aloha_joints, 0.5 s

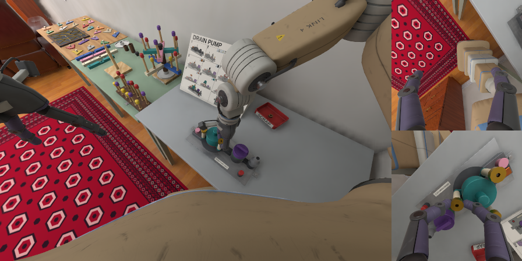R joints 111 12 -117 120 -62 8 -163, 287 -161 118, 0 0 -100, 100 -3 0, 19, tips 0 -18 146, 0 18 146. L joints 151 40 -122 131 -67 41 -93, 265 242 307, 0 0 -100, 0 -100 0, 126, tips 0 75 146, 0 -74 147. Torso joints 569. Base. Camera 67 -39 567, 53 -6 -84, -15 -99 -2
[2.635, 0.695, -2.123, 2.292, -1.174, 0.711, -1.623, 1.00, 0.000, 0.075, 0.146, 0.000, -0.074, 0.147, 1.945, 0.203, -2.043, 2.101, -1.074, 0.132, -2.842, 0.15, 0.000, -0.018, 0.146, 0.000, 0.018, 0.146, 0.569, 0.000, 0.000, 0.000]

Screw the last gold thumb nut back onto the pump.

[2.635, 0.694, -2.123, 2.293, -1.174, 0.711, -1.622, 1.00, 0.000, 0.075, 0.146, 0.000, -0.074, 0.147, 1.917, 0.223, -2.011, 2.100, -1.112, 0.119, -1.896, 0.03, 0.000, -0.002, 0.139, 0.000, -0.005, 0.136, 0.569, 0.000, 0.000, 0.000]
